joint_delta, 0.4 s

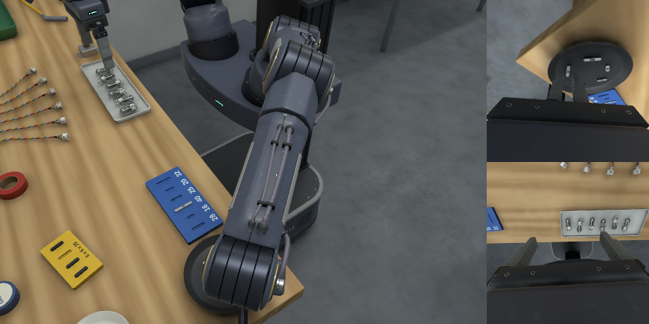R joints -42 33 -10 79 -11 79 37, 445 4 991, 0 0 -100, 0 -100 0, 110. L joints 40 54 4 33 -15 106 10, 451 549 836, -30 -32 -90, 73 -68 0, 15. Torso joints 413. Camera 632 780 1431, -41 -54 -74, -80 60 0

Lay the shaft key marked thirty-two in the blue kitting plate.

L502507499503500490499500
